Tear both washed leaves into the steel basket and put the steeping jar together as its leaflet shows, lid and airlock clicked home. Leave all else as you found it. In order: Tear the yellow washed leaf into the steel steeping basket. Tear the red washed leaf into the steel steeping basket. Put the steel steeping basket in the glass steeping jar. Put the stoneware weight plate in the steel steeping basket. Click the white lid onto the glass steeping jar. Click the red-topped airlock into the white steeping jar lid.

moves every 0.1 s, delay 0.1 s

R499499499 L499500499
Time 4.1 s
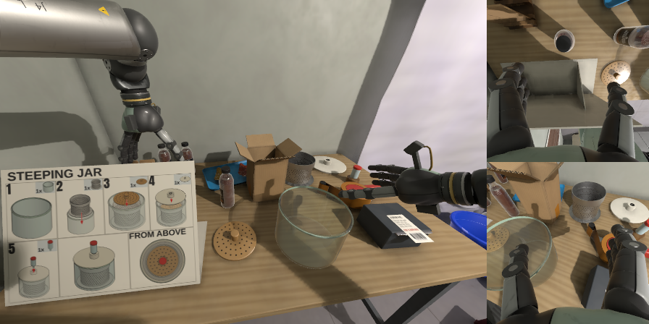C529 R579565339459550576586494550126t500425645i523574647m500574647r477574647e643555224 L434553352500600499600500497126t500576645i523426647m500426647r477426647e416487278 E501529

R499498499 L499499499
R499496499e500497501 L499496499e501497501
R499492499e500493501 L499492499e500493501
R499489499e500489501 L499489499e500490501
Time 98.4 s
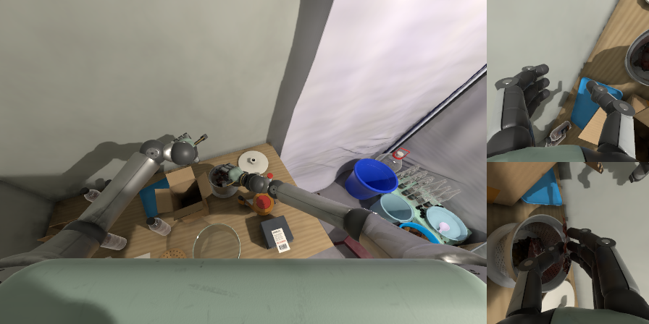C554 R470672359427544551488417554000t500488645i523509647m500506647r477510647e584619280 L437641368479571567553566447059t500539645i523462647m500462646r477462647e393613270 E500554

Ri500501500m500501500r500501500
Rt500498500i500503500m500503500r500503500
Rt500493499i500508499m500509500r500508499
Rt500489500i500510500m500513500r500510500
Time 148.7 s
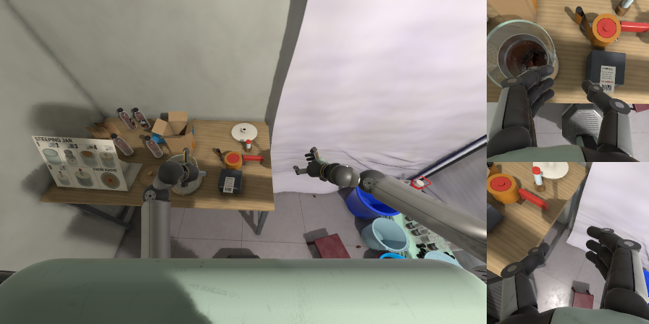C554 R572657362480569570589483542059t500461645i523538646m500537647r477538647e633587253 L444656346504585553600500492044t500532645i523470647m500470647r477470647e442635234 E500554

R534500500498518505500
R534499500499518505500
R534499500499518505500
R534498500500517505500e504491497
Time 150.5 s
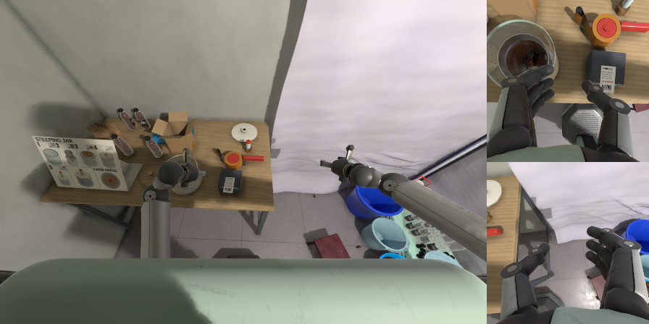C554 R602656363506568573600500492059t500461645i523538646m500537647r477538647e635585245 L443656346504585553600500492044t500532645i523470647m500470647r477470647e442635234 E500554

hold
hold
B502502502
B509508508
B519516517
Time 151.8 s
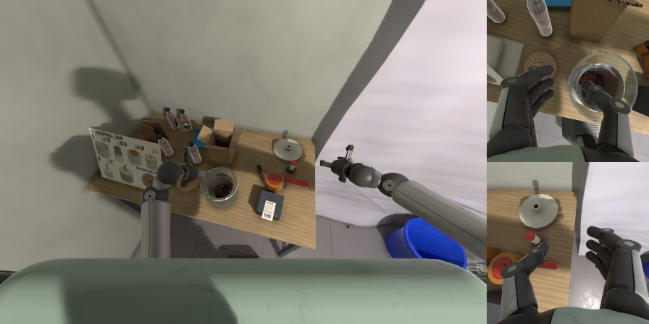C554 R602656363506568573600500492059t500461645i523538646m500537647r477538647e638584240 L443656346504585553600500492044t500532645i523470647m500470647r477470647e444635231 E500554

B534529531
B526522524
B516514515
B507506507
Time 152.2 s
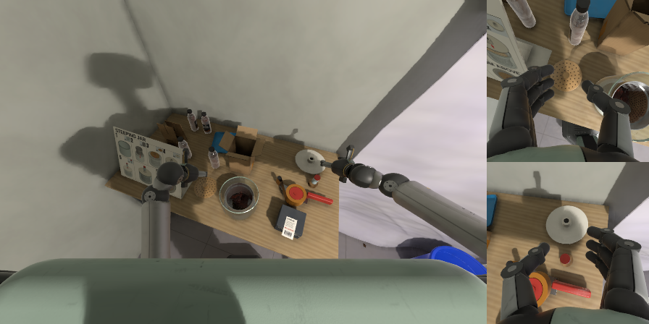C554 R603656362506569573600499492059t500461645i523538646m500537647r477538647e637584242 L444657345504585552600500492044t500532645i523470647m500470647r477470647e444635231 E500554

hold
hold
hold
hold
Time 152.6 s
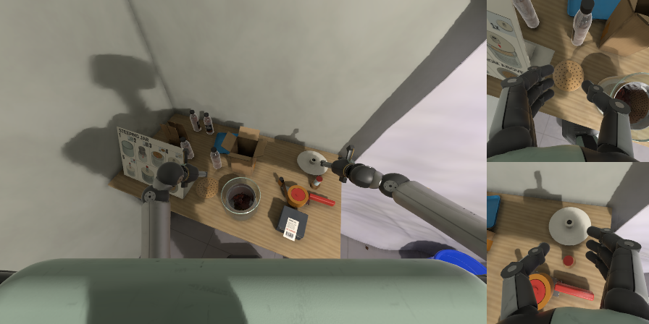C554 R602656364506568573600500492059t500461645i523538646m500537647r477538647e634584246 L443656347504585553600500492044t500532645i523470647m500470647r477470647e441635234 E500554

hold
hold
hold
hold
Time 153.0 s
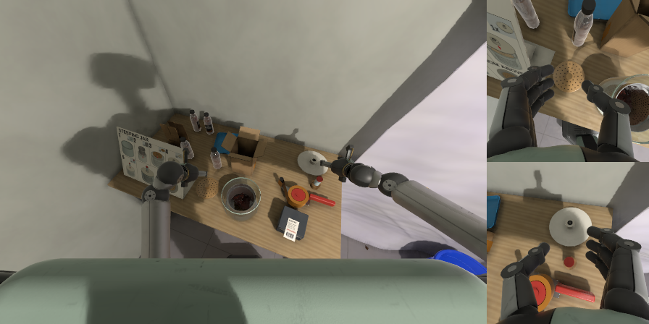C554 R602656363506568573600500492059t500461645i523538646m500537647r477538647e635584245 L443656346504585553600500492044t500532645i523470647m500470647r477470647e442635233 E500554

hold
L499505500
L499513501
L499522500
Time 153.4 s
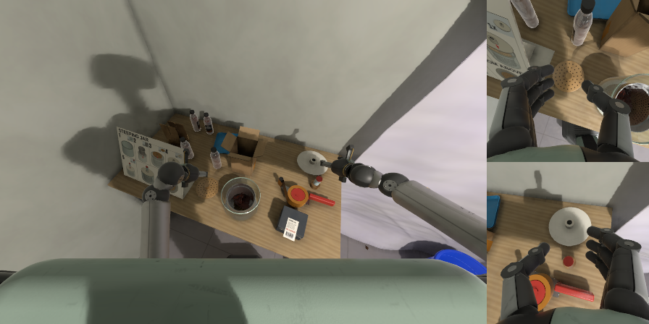C554 R602656363506568573600500492059t500461645i523538646m500537647r477538647e635585245 L443660347504585553600500492044t500532645i523470647m500470647r477470647e437635233 E500554

L500531499
L501538500
L502542500
L501540500501499499500e470493501
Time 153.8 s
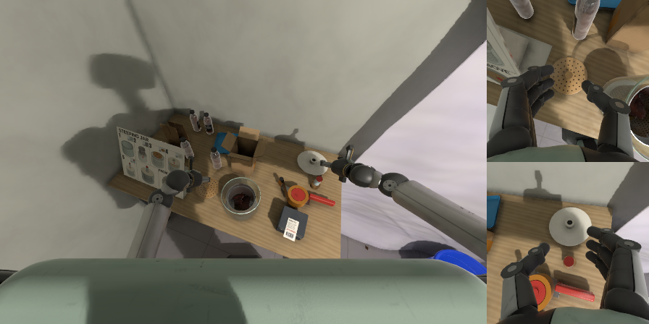C554 R602656363506568573600500492059t500461645i523538646m500537647r477538647e635584245 L445677347504585552600500493044t500532645i523470647m500470647r477470647e419633231 E500554

L501536499e480495503
L500525499
L500515499
L500507499
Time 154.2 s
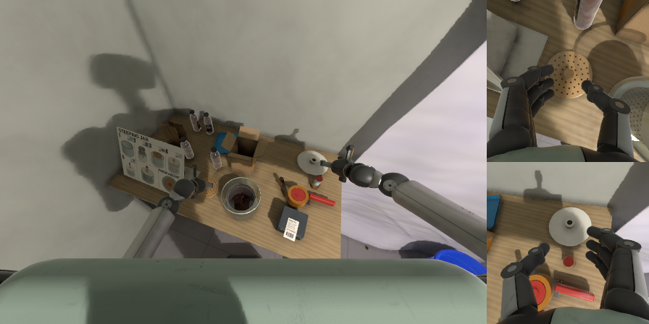C554 R602656363506568573600500492059t500461645i523538646m500537647r477538647e635584245 L445687347504585553600500493044t500532645i523470647m500470647r477470647e413631231 E500554

hold
hold
hold
L500502502497500500500
L500506504494500501500
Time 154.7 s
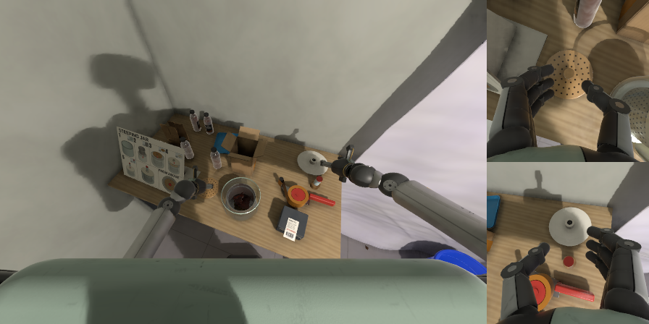C554 R602656363506568573600500492059t500461645i523538646m500537647r477538647e635584245 L445688347504586552600500493044t500532645i523470647m500470647r477470647e414632233 E500554

L500511508489500502500
L500515510486500503500
L501515511485500503500
L501515509485499503500
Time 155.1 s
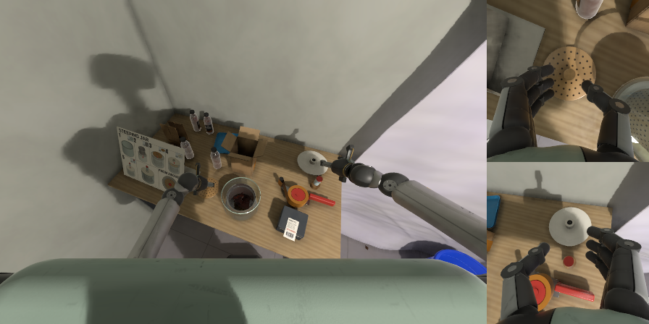C554 R602656363506568573600500492059t500461645i523538646m500537647r477538647e635584245 L445694351500594535600502493044t500532645i523470647m500470647r477470647e423634245 E500554

L500516506490499502500
L499518503494500501500
L499517500
L500514499
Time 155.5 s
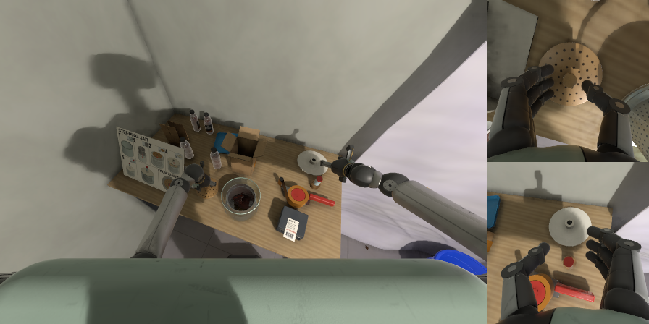C554 R602656363506568573600500492059t500461645i523538646m500537647r477538647e635584245 L445701353498597524600504493044t500532645i523470647m500470647r477470647e426633253 E500554

L499509499
hold
hold
Lt500498500i500502500m500502500r500502500
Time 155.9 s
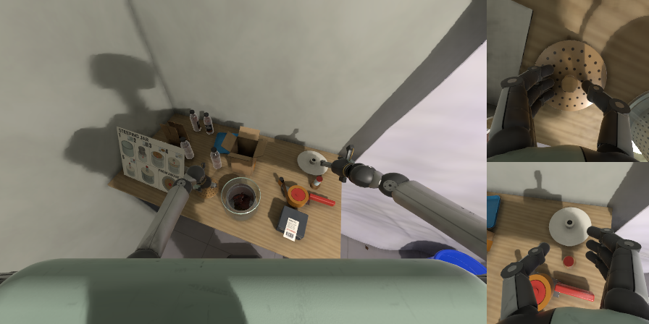C554 R602656363506568573600500492059t500461645i523538646m500537647r477538647e635584245 L445704353498597524600504493044t500532645i523470647m500470647r477470646e426633254 E500554

Lt500495500i500505500m500506500r500505500
Li500505500
Lt500495500i500505500m500506500
Lt500495500i500505500m500506500r500505500
Lt500495500i500505500m500506500
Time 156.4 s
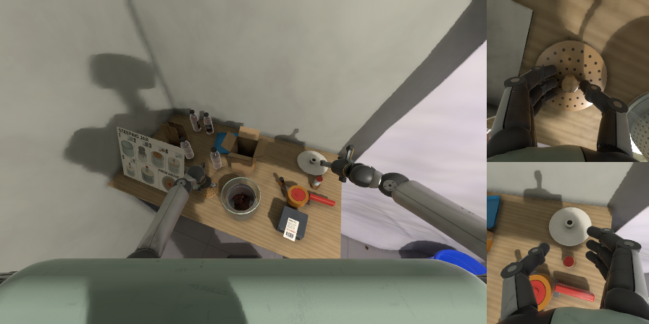C554 R602656363506568573600500492059t500461645i523538646m500537647r477538647e635584245 L445704353498597524600504493033t500527645i523475647m500476647r477473646e426633254 E500554

Lt500495500i500505500m500506500r500505500
Lt500495500i500505500m500506500r500505500
Lt500499500i500505500m500506500
Lt500501500i500505500m500506500r500505500
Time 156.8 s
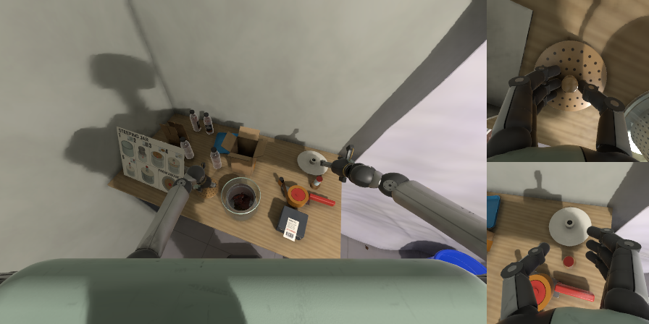C554 R602656363506568573600500492059t500461645i523538646m500537647r477538647e635584245 L445704353498597524600504493022t500523645i523481647m500483647r477476646e426633254 E500554

Li500505500m500501500
Li500505500r500505500
Li500505500m500500499
Li500505500r500505500
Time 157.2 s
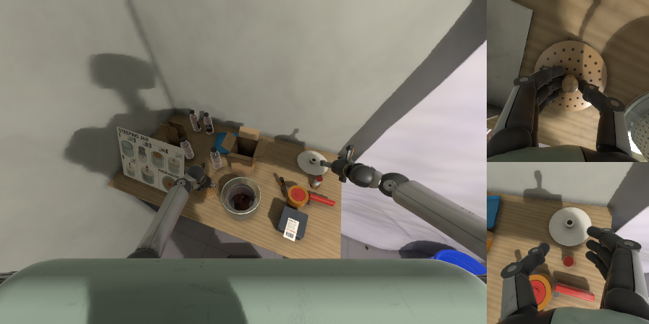C554 R602656363506568573600500492059t500461645i523538646m500537647r477538647e635584245 L445704353498597524600504493022t500524645i523488647m500485647r477480646e426633254 E500554

Li500505500
Li500505500r500504501
Li500505500r500504501
Li500504500r500505500
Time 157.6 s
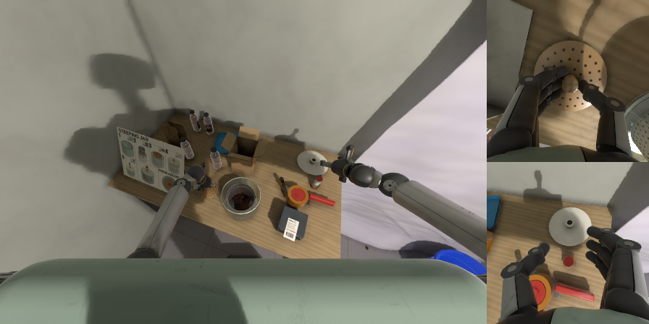C554 R602656363506568573600500492059t500461645i523538646m500537647r477538647e635584245 L445704353498597524600504493022t500524645i523493647m500484647r477482647e426633254 E500554

Lr500506500
Lr500506500
Lr500506500
Lr500506500
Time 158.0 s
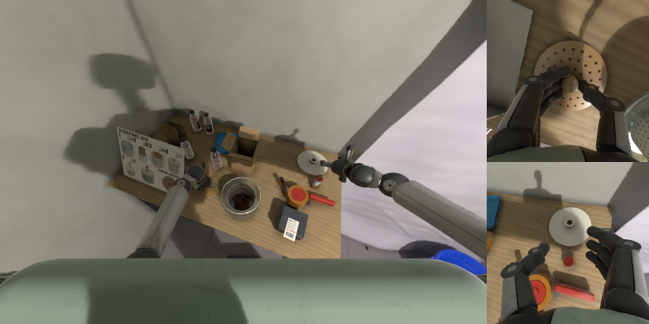C554 R602656363506568573600500492059t500461645i523538646m500537647r477538647e635584245 L445704353498597524600504493022t500525645i523496647m500484647r477487647e426633254 E500554

Lr500506500
Lr500506500
Lr500506500
Lt500498500i500501500r500501500
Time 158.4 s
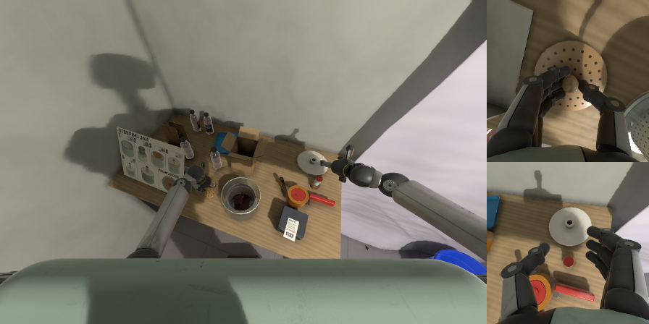C554 R602656363506568573600500492059t500461645i523538646m500537647r477538647e635584245 L445704353498597524600504493023t500525645i523496647m500484647r477492647e426633254 E500554

Lt500487496i500506497m500507498r500504498
Lt500477491i500511495m500512496r500508496
Lt500471486i500514492m500516493r500512494
Lt500477489i500509495r500507496
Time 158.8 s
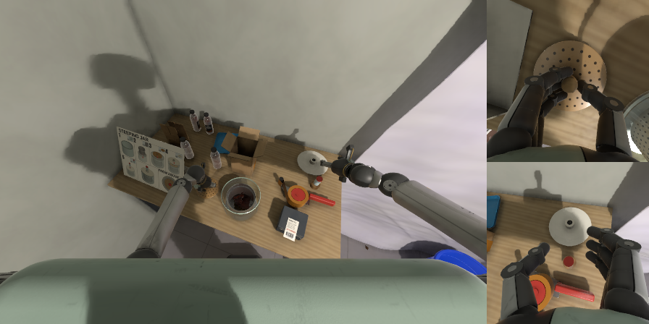C554 R602656363506568573600500492059t500461645i523538646m500537647r477538647e635584245 L445704353498597524600504493017t500519644i523503644m500484647r477497644e426633253 E500554

Lt500486494i500503499m500517494r500503499
Lt500491496i500498502m500519494
Lt500496499i500495504m500516495r500497503
Lr500497502
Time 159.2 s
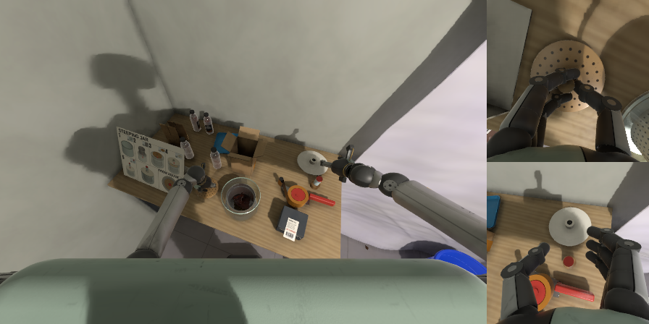C554 R602656363506568573600500492059t500461645i523538646m500537647r477538647e635584245 L445704353498597524600504493017t500517643i523507642m500483647r477502643e425633253 E500554

L499499499t500492497i500499501m500516495r500498501
L499495499t500487495i500502499m500516495r500502499
L500488499t500489496i500502499m500515495r500501500
L501479498t500486495i500502499m500517494r500502499
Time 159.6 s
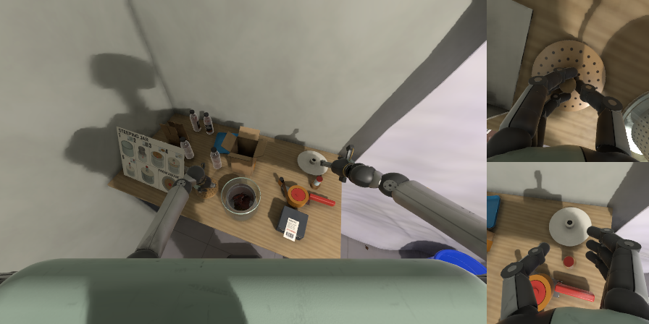C554 R602656363506568573600500492059t500461645i523538646m500537647r477538647e635584245 L445703353498597524600504493016t500517644i523506643m500483647r477501643e426633253 E500554

L502471496500502500500t500486494i500502499m500519492r500502499
L503462493500503501500t500484493i500503498m500520492r500503498
L505453491501504502500t500483492i500504498m500522491r500504498
L508448489501505503500t500481491i500504498m500524490r500504498
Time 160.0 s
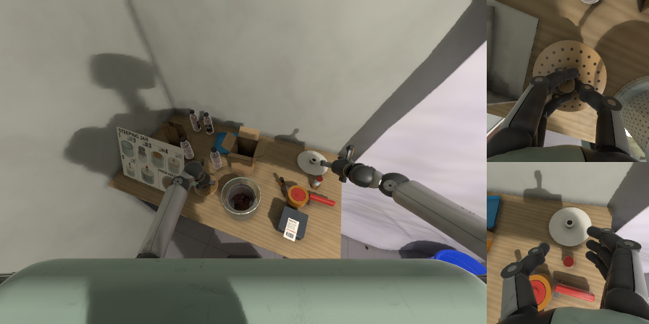C554 R602656363506568573600500492059t500461645i523538646m500537647r477538647e635584245 L447687350498597525599505489016t500516643i523509641m500482648r477504642e431634249 E500554

L512447488501506504500i500503498m500524489
L515448488502506505500t500480491i500503499m500526489r500503499e516500501
L519449487503507506500t500481491m500527488e515500502
L524453485503509506500e513500503
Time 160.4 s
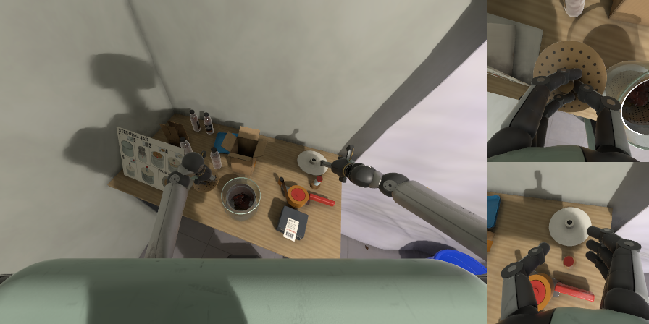C554 R602656363506568573600500492059t500461645i523538646m500537647r477538647e635584245 L452667346494596528598511481015t500514643i523512640m500481648r477507640e438635248 E500554

L531459483502510506500e511499503
L539469480501511505500t500482492m500529487r500501500e511499503
L545483479500513503500e512499501
L547500479499513501500e512500497
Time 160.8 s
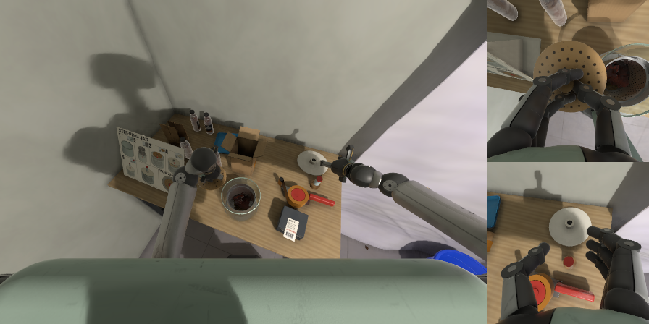C554 R602656363506568573600500492059t500461645i523538646m500537647r477538647e635584245 L470651338492594532591520464015t500514643i523513640m500481648r477508640e442635248 E500554

L546514479497513499500
L542523482496511497500
L536528485496509495500
L527526488497507496500
